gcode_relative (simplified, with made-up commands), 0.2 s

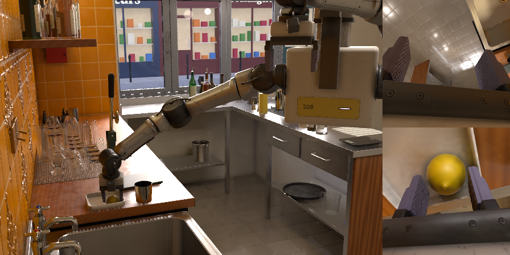R 260 -807 35, -18 -12 -98, -53 85 0, 57. L 579 -41 603, 0 0 -100, 0 -100 0, 94. Camera 1596 142 684, -89 -39 -22, -40 92 -2

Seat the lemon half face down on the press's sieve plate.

T1 G91 G1 X-0.5 Y-0.1 Z-3.2
